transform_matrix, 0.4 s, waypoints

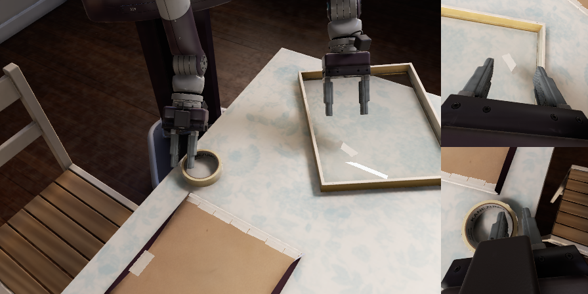R 509 -47 30, 69 -27 -67, -34 -94 3, 26. L 505 331 88, 70 -16 -70, -22 -98 0, 65. Camera 1122 -15 755, -66 6 -75, 19 98 -9
right matrix: 0.642 -0.340 0.687 0.509 -0.209 -0.940 -0.270 -0.047 0.738 0.030 -0.675 0.030; gripper: 0.026
left matrix: 0.683 -0.218 0.697 0.505 -0.153 -0.976 -0.156 0.331 0.714 0.000 -0.700 0.088; gripper: 0.065

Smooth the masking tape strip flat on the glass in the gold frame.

right matrix: 0.641 -0.339 0.688 0.502 -0.209 -0.940 -0.268 -0.045 0.738 0.028 -0.674 0.065
